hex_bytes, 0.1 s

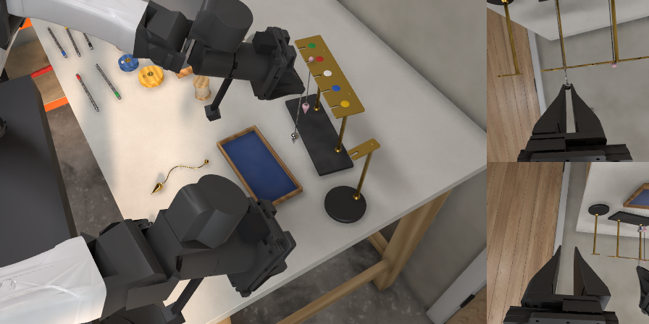R 23 611 258, 74 59 33, -43 2 90, 21. L 72 590 566, 90 38 22, -22 -3 97, 9. Camera 804, -3 82 57, 100 3 0

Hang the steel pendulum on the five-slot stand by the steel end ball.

800800800800800800B9C80981285880080E7FAEFB
